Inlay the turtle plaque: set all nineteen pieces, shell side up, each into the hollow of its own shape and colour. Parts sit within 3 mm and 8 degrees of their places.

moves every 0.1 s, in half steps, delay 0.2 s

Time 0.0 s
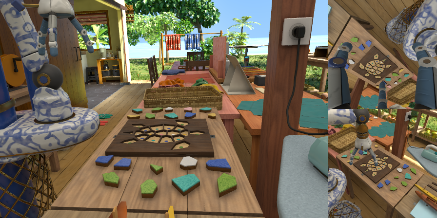C517 R426504420500600500485500599142t500418647i571541647m429541647e361449469

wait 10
B501502494
B505505480
B511510462
B515514447
B516515440
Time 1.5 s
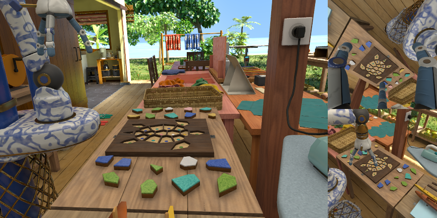C517 R424504419500600500488500599142t500418647i571541647m429541647e361449470

B515514442
B513512453
B509508469
hold
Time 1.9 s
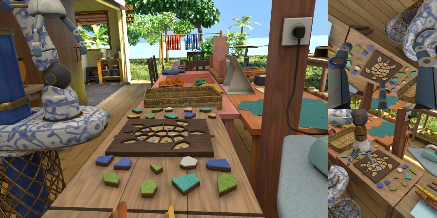C517 R420504417500600500505500600142t500418647i571541647m429541647e366449477

hold
hold
hold
hold
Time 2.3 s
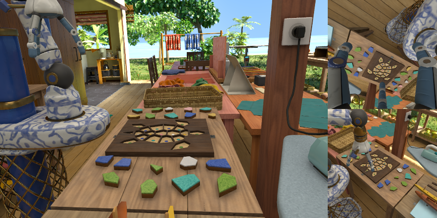C517 R419504416500600500509500600142t500418647i571541647m429541647e368449479

hold
R502502499t500504500i497498500m503498500
R504504499500502500500t500509500i492495500m508495500
R509512496500506500500t500512500i490494500m510494500
R515522494500508500500t500510500i491495500m509495500
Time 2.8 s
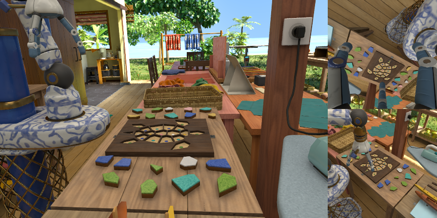C517 R419504416500600500509500600142t500419647i570540647m430540647e368449479

R521538492500512500500t500507500i491495500m509495500
R526548491500514500500t500505500i491495500m509495500
R526556488500514500500t500505500i491495500m509495500
R528562487499514498500t500506500i491495500m509495500
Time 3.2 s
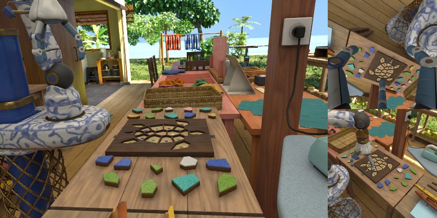C517 R422509415499600500514500599118t500432647i558533647m442533647e372448479

R528564487499514498500t500507500i491495500m509495500
R527564490499514498500t500508500i491495500m509495500
R527566490499514498500t500508500i490494499m510494499
R527566490499514498500t500508500i490494495m510494495
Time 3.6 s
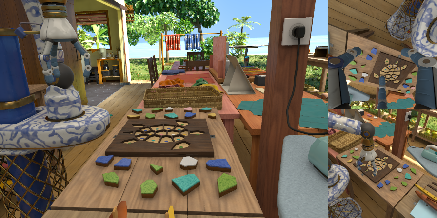C517 R428522413500600500525500597097t500440647i547527647m453527647e381447478

R526564488498514501500t500508500i490494491m510494491
R526564488498516501500t500508500i489494487m511494487
R528566487499516498500t500510495i491495490m509495490
R529566488499514498500t500512490i497498494m503498494
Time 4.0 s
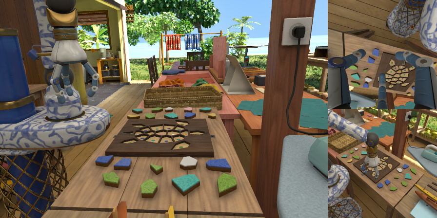C517 R433535411500600500533500594074t500448647i536521644m464521644e394447476

R527564490499514498500t500512487i497498498m503498498
R526564488499514498500t500511491
R526564488499514498500t500510498i492496497m508496497
R528566487499514498500t500496504i499500500m501500500
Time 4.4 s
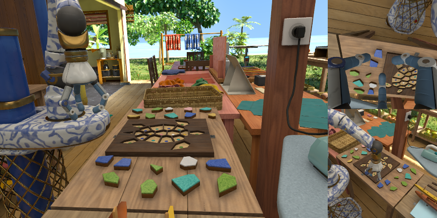C517 R440551408499600500545500589049t500464638i527515632m473515632e410450474

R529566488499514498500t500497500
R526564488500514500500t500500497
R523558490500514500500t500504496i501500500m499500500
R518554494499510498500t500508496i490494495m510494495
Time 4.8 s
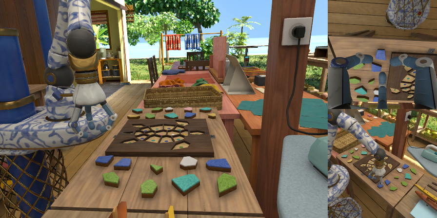C517 R445565406500600500554500584042t500467637i523514632m477514632e424455469

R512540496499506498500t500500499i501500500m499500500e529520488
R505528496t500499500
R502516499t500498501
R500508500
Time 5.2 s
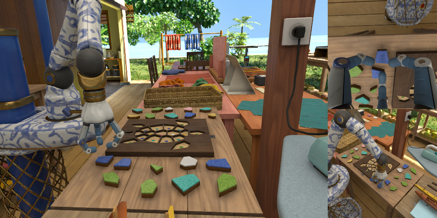C517 R449576404500600500560500580033t500473632i520512630m480512630e433461464

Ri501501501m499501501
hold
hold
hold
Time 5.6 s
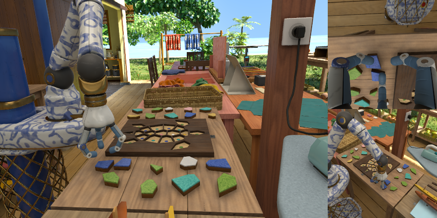C517 R450579404500600500561500580041t500471633i525514632m475514632e434462464

hold
R501494494
R503488488498500501500
R506486475
R509488466
R509502468
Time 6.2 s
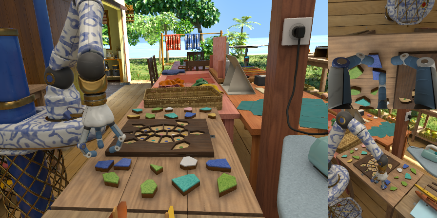C517 R450578403500600500561500580042t500471633i525515633m475515633e434462464

R506518481
R502524493
R500522497
R500514500
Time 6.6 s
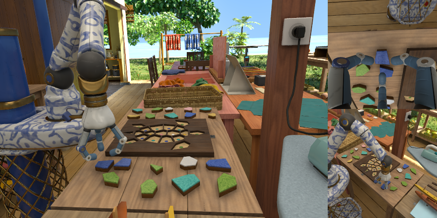C517 R452578397499600500561501580042t500471633i525515633m475515633e436465460

R500506500
hold
hold
hold
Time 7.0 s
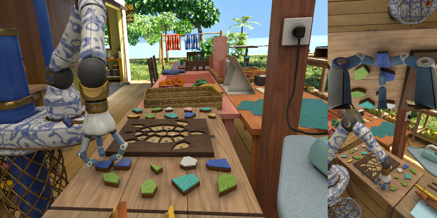C517 R452581397500600500561501580042t500471633i525515633m475515633e438467458

R498512501497500500500
R495522504
R497520502
R498510501
R493504500
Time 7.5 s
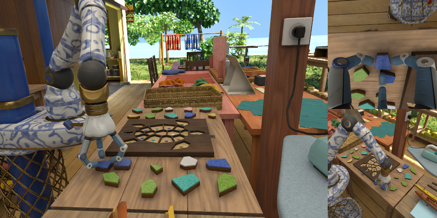C517 R451584397500600498561501579042t500471633i525515633m475515633e438467458

R487502502
R482500503
R482498503
R482498503
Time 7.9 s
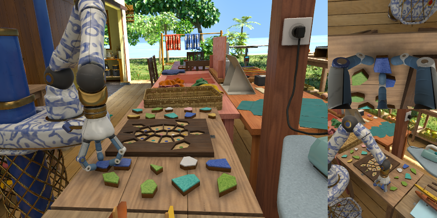C517 R450585397500600498561501580042t500471633i525515633m475515633e438467457

R482500503e500498503
R482500503
R487500502
R493502500
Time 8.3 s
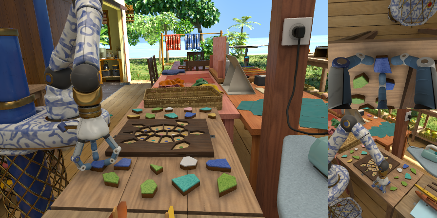C517 R446585398500600498561501580042t500471633i525515633m475515633e436466457

R500504500
R504506499
R504508499
hold
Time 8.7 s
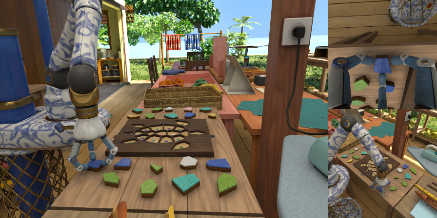C517 R444585398500600498561501580042t500471633i525515633m475515633e436466457

R500502500
R500500500
hold
Rt500504500i498498500m502498500
Rt500506500i496497500m504497500
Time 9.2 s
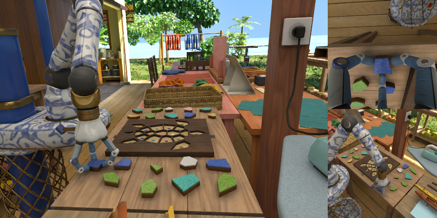C517 R445587398500600498561501580042t500471633i525515633m475515633e437467457

Ri496497500m504497500
Rt500499500i498499500m502499500
Rt500500498i497499498m503499498
Rt500503497i494497496m506497496
hold
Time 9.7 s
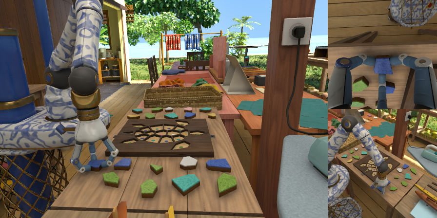C517 R445587398500600498561501580036t500475633i523513633m477513633e437467457

hold
R500490500
R500478500500502500500
R502464503500504500500
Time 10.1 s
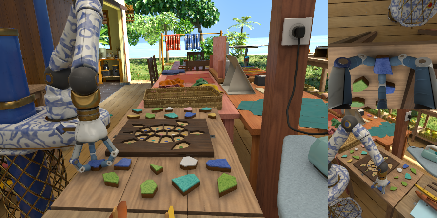C517 R445587398500600498561501580035t500475632i522513632m478512632e437467457

R506456508500510500500
R512456519500526500500
R521460532500544500500
R531472544501562502500e514494552
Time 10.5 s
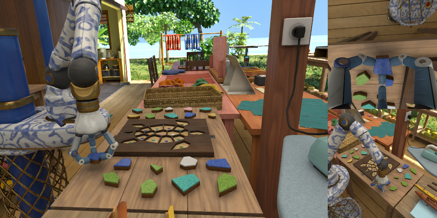C517 R445580399500600498564502577035t500475632i522513632m478512632e434464460

R536486551501574502500e524502555
R540496553500578500500e526506555
R539500556502580499500e525508556
R540500557502580499500e525512556
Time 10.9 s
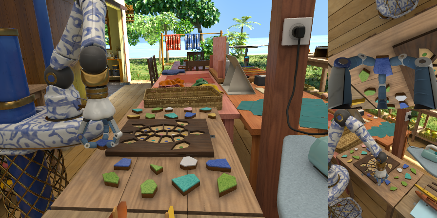C517 R451574407498600498589502545035t500475632i522513632m478512632e436462471

R539500556500580500500e523514558
R539500556500580500500e522516559
R539500556500580500500i495496497m504497498e520518560
R539500556502582499500e521520562
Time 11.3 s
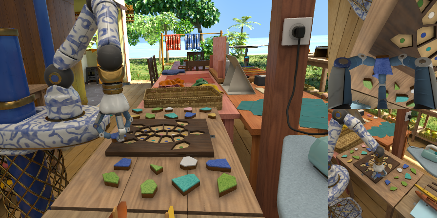C517 R459574419498600499599502488035t500475632i522513632m478512632e441464483

R539500556500580497500e518522561
R538504557500580497500e517526562
R536508555502576499500
R532512546500566500500
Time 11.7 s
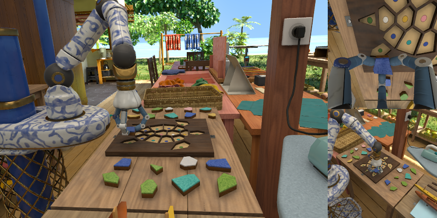C517 R467574431498600499576501435035t500474632i522512632m478512632e445468497

R526514535500554500500
R516516525502536499500
R508516511502518499500
R502512503
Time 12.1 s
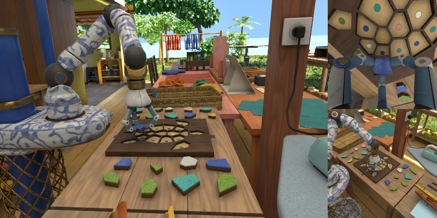C517 R474576442498600500536500407035t500474632i522512632m478512632e448474508

R500508500
R500504500
hold
hold
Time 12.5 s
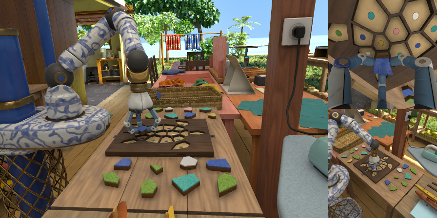C517 R475579443499600500528501404035t500474632i522512632m478512632e449476508

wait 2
R499508498503502500500
R498518497504502502500
R498522497
R499518498e513514498
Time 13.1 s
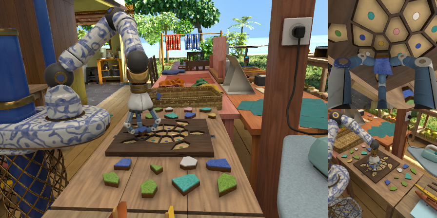C517 R475580443499600501528501404035t500474632i522512632m478512632e449476508

R500512500
R501506502
R500502500
hold
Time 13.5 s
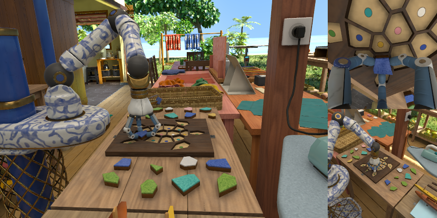C517 R474583443498600502527503404035t500474632i522512632m478512632e452479507

hold
Rt500502499i498498499m502499499
Rt500501500i499500500m501500500
Rt500499500i501501500m499501500
R500502500t500498500i502501500m498501500
Rt500497500i502501500m498501500
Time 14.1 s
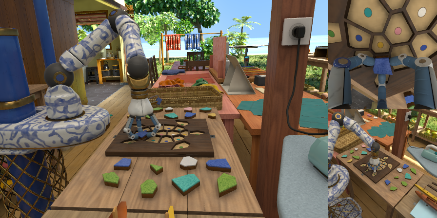C517 R475584443498600502527503404035t500474632i522512632m477512632e452479507

Ri502501500m498501500
Ri503502501m498501501
Rm497501501
R500498500m497502501
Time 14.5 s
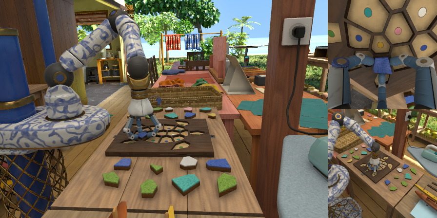C517 R475584443498600502527503404039t500471632i524513631m476513631e452479507

R500492500i503501501
R499484498500502500500i502501501
R498476494500506500500i500500501m500501500
R494472479501516502500m501500500
R488470457501532502500i499500500
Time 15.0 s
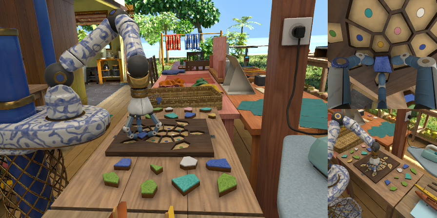C517 R474582443498600502527503404044t500471632i527514632m473514632e451478507

R481476432500550500500
R476484411498568501500e533528448
R473494398498578501500e542542436
R471498392498582501500e541544424
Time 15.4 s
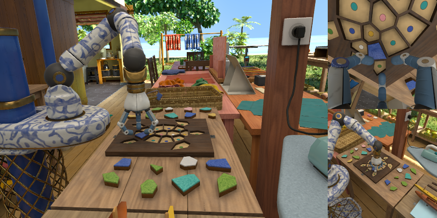C517 R473577437498600503510503401043t500471632i526514633m474514632e453478502

R470498390496582501500e532540419
R470500393496582501500e525540416
R470502393496582501500e520544413
R470504393494582499500e513544410
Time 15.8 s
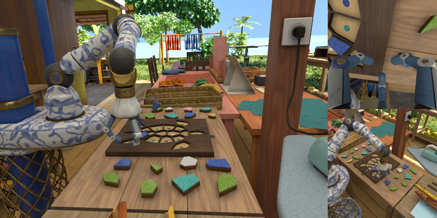C517 R467576412498600503448501414043t500471632i526514632m474514632e461487487

R472508403494574499500e506542418
R478512417496564498500e502538429
R484516439497546500500
R492516466497526500500
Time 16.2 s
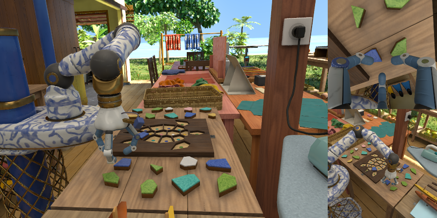C517 R461577390499600501409499457043t500471632i526514632m474514632e464496468

R496514485497512500500
R499510496
R500506500
hold
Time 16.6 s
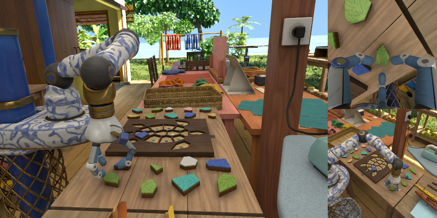C517 R459580381499600500402499480043t500471632i526514632m474514632e465501460

hold
R500500500
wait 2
R500512500502498499500
R500524500
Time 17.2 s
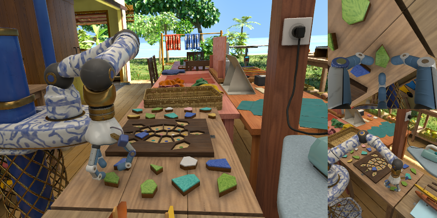C517 R459581381499600500402499480043t500471632i526514632m474514632e465501460

R499526498
R500522500
R500514500
hold
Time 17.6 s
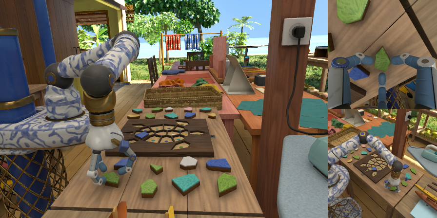C517 R459585381500600501402500479043t500471632i526514632m474514632e465503459

hold
hold
Rt500506500i496498500m504498500
hold
Ri496498500
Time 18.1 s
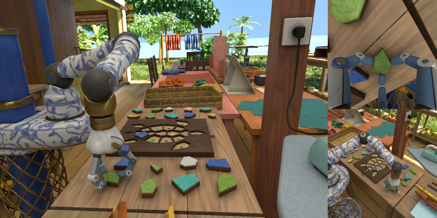C517 R459587381500600500402500479043t500471632i526514632m474514632e465503459

Rt500499499i499499499m501500499
Rt500501498i496497497m504498498
Rt500503498i494496496m506497497
Ri494497497
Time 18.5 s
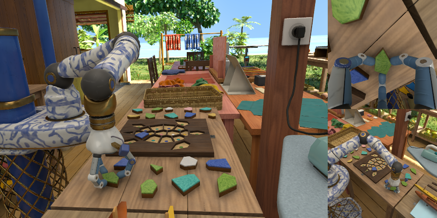C517 R459587381500600500402500479038t500474632i524514633m476513632e465503459

hold
hold
R500490500
R498478501
R501464504500496500500e496484508
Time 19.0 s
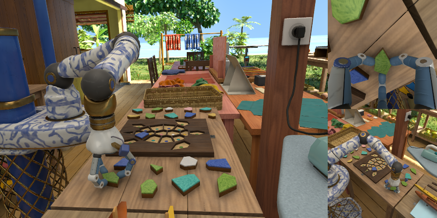C517 R459587381500600500402500479037t500474632i523513632m477513632e465503459

R502454509500490500500e496480515
R504454525500472500500e496470528
R506458541500454500500e496462541
R509472558500438500500e495458554
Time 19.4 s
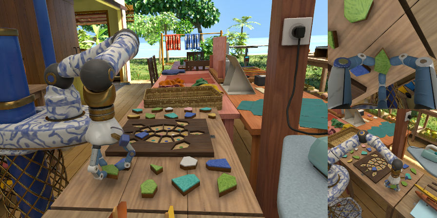C517 R459580382500600500403500476037t500474632i523513632m477513632e464500461

R509486568501426502500e493458560
R510496573501420502500e488460561
R511498574503418500500e486460561
R511498574503420500500e482460559
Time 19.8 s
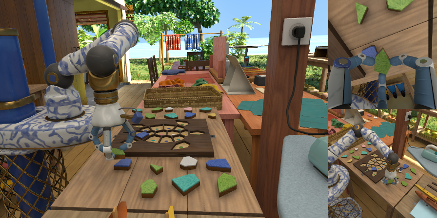C517 R461574393500600500422500438037t500474632i523513632m477513632e463491472

R511500574500420500500e476458558
R512500573500418500500e472458556
R510500573501418502500e468460551
R510500573501418502500e463460548
